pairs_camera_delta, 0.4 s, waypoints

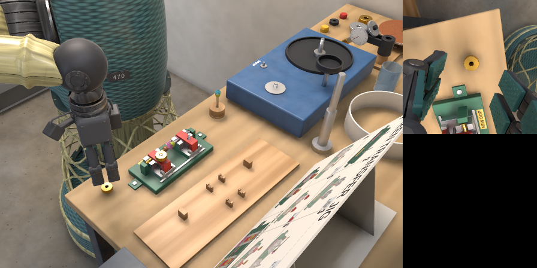R -196 57 826, -1 72 69, -32 -66 68, 63. Camera 697, 1 -73 -68

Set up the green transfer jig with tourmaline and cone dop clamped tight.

position x=-3 y=+31 z=+31 rotation rx=+0.0 ry=+0.4 rz=+0.4 grip=-24
